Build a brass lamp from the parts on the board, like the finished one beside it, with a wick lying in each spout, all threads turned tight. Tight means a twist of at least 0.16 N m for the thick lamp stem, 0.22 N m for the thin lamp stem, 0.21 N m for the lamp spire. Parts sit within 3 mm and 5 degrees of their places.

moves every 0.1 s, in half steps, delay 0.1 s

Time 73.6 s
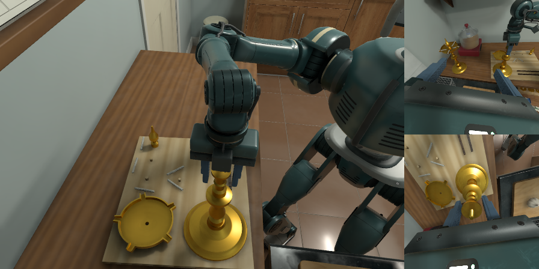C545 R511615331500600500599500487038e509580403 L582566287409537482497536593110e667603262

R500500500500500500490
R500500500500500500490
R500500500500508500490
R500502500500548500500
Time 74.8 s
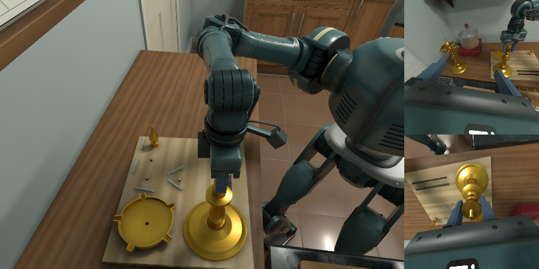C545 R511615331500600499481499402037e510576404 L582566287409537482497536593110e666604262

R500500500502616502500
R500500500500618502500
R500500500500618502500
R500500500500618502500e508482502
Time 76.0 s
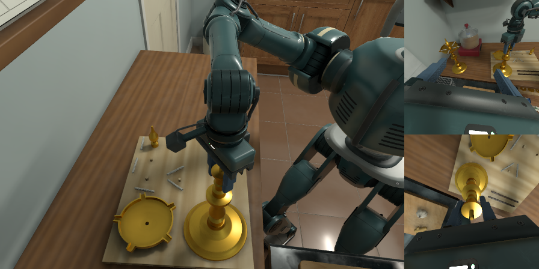C545 R511615330500600499465501593037e515565405 L582566287409537482497536593110e667603263

R498500502502616502500e516474498
R498500502502618502500
R498500502502618502500
R498500502502618502500
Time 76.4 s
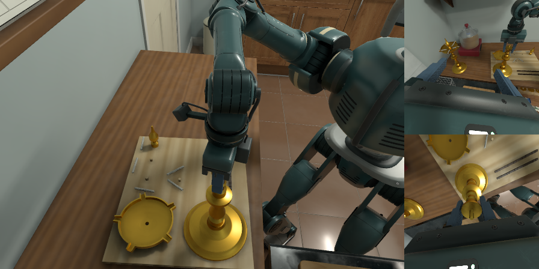C545 R511615330500600500548501588037e518560405 L582566287409537482497536593110e667603263

R500500502500616500500
R500500502500616500500
R498500502500608502500e522476496
R498500502500570502500
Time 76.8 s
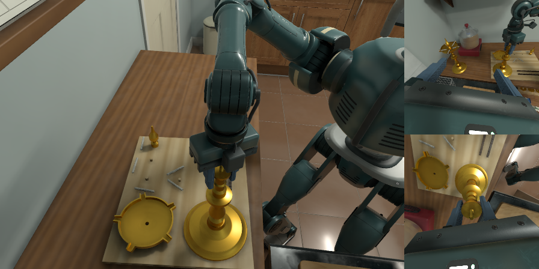C545 R511615330500600500597500523037e521556404 L582566287409537482497536593110e667604262

hold
hold
hold
R498500502500500502514
hold
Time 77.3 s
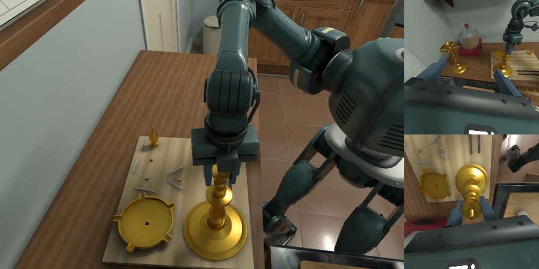C545 R511615330500600500599500512037e522555404 L582566287409537482497536593110e666604262

hold
hold
R502500498500492500500
R502500500500454498500
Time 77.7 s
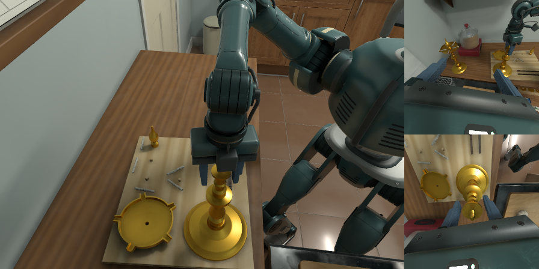C545 R511615331500600500599500512051e522555404 L582566287409537482497536593110e666604262

R500500500500414498500
R498500500500394498500
R500500500500390498500
R500502500500390498500
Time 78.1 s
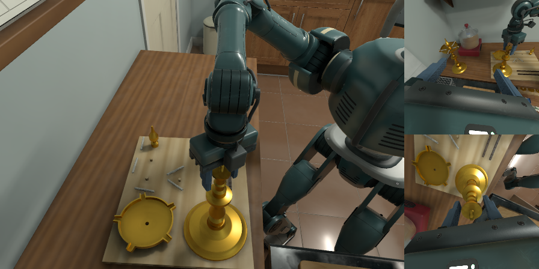C545 R511615331500600500574500567051e519559405 L582566287409537482497536593110e666604262

R500500500500390500500
R500500500500390500500
R502500500500390498500e490514500
R500502500500390498500
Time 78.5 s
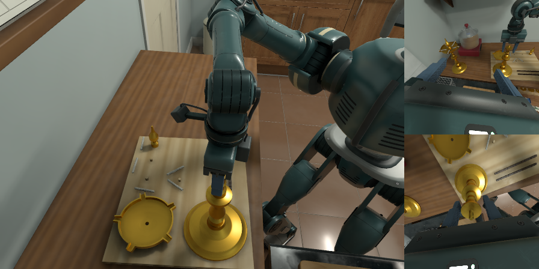C545 R511615331500600500502500600051e516563405 L582566287409537482497536593110e666604262

R500500500500390498500
R500500500500390500500
R500500500500390500500
R500500498500390498500
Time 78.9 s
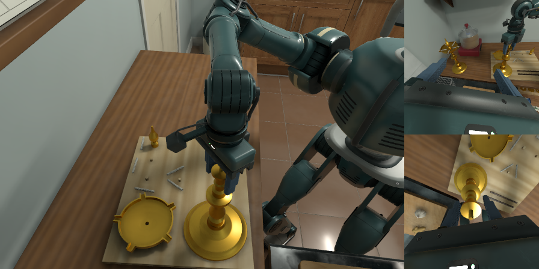C545 R511615331500600500428500570051e513567405 L582566287409537482497536593110e667604263

R500502500502398498500
R500500500500434500500
R500500500500476500500
hold
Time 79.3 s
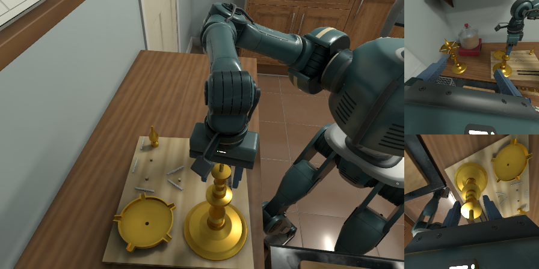C545 R511615331500600500402500518051e512570405 L582566287409537482497536593110e667604263

hold
R500500500500500500460
R500500500500500500460
R500500500500500500460
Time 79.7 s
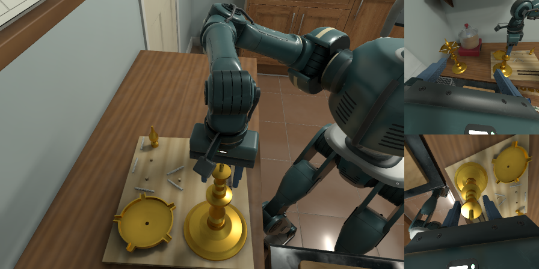C545 R511615331500600500402500518042e512570405 L582566287409537482497536593110e667604263

R500500500500500500462
R500500500500508500500e504492502
R500500500500544500500
R500500500500582502500
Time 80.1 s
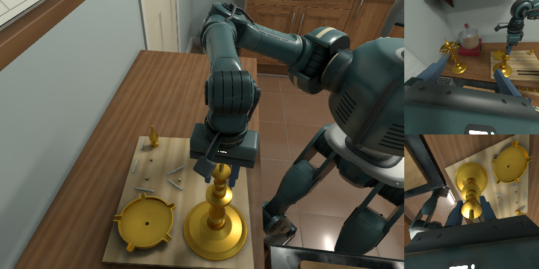C545 R511615331500600500403500523037e513569405 L582566287409537482497536593110e666604262

R500500500500602502500
R500500500500604502500
R500500500500606502500
R500500500500606504500e514474498
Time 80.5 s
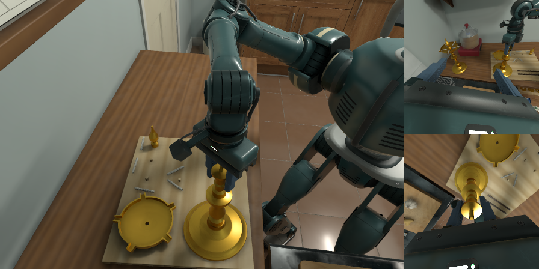C545 R511615331501600500443501582037e514566405 L582566287409537482497536593110e666604262

R500500500502606504500
R500500500502606502500
R500500500502606500500
R500500500502606502500
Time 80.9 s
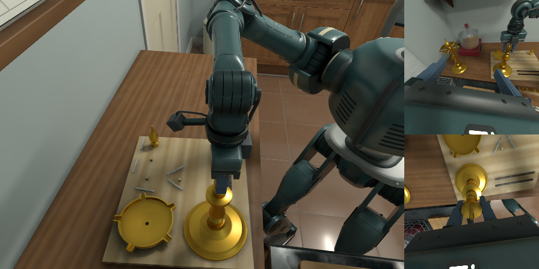C545 R511615330500600499518501598037e517562405 L582566287409537482497536593110e666604262

R500500500500608502500
R500500500500602502500
R498500500500570500500
R498500500500538500500e510488498
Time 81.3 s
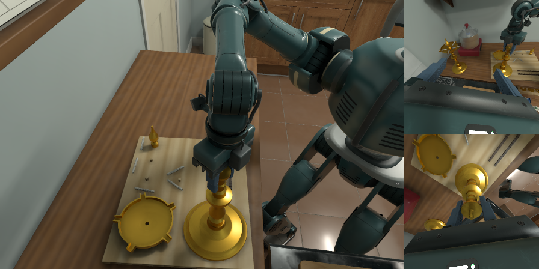C545 R511616330500600500578500563038e519558405 L582566287409537482497536593110e666604262

hold
R500500500500504500500
hold
hold
R500500500500542500500
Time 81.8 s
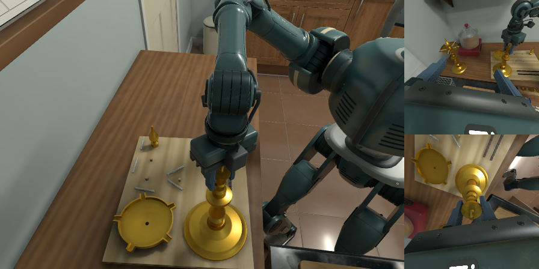C545 R511616330500600500584500554037e520557405 L582566287409537482497536593110e666604262

R500500498500576500500
R500500498500566500500
R500500500500536500500
hold
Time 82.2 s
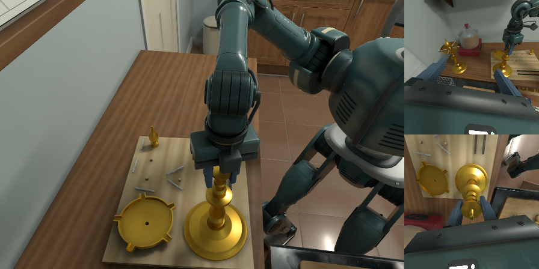C545 R511616330500600500598500519038e522555404 L582566287409537482497536593110e666604262

hold
R500500500500504500514
hold
hold
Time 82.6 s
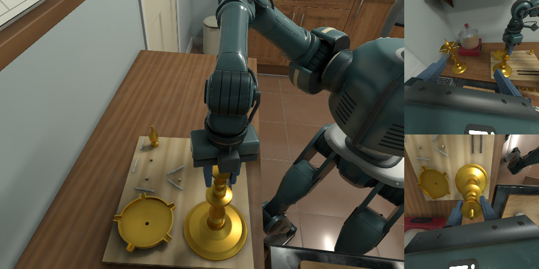C545 R511616330500600500599500515047e522555404 L582566287409537482497536593110e666604262

hold
hold
hold
R498494514500500500536
R494490530500498500500
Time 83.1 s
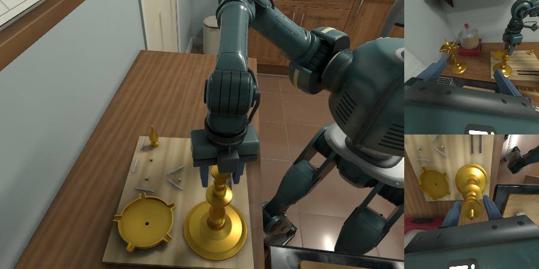C545 R511615331500600500599500515054e522555405 L582566287409537482497536593110e666604262

R487486546502492500500
R479490554504480502500
R461510542510450504500
R444532523516420506500
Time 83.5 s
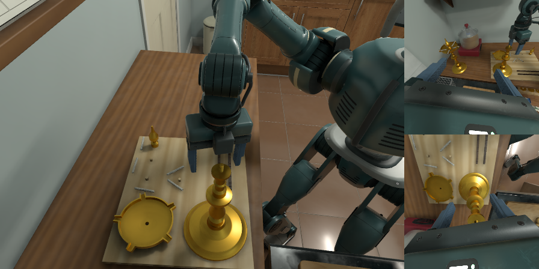C545 R506614341498600503594501533088e519555413 L582566287409537482497536593110e666604262

R436546511518408508500
R436546507518406512500
R440544505514406516500
R442544501510406518500e486516510
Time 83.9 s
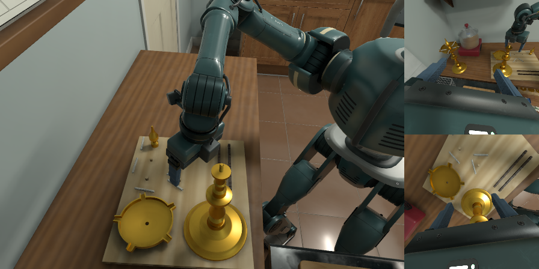C545 R493624343484598509552500585087e515562411 L582566287409537482497536593110e666604262

R442544499508408520500
R446542495504412522500
R448544493500412522500
R452540491498414522500
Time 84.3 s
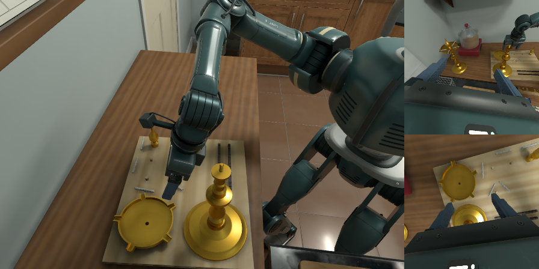C545 R481633342466594495488501599087e511567417 L582566287409537482497536593110e667603263

R458538489494418524500
R464534488488422524500e475550568
R470530488482426524500
R474524488478430524500
